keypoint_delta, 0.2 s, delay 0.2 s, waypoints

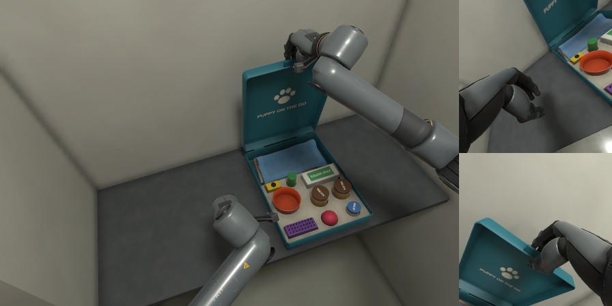R 136 470 713, -13 91 40, -28 -42 87, 16, tips 17 31 124, 25 63 125, 6 63 125, -14 64 121. L -55 746 383, 0 100 0, 32 0 -95, 26, tips 17 -26 124, 25 -68 125, 6 -68 125, -13 -40 67. Base. Camera 930, -7 76 64, 100 9 0

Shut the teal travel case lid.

R502501491502500499501501499t500500500i500500500m500500500r500499500 L500500501499500501501501493t500500500i500500500m500500500r500500500 B500500500
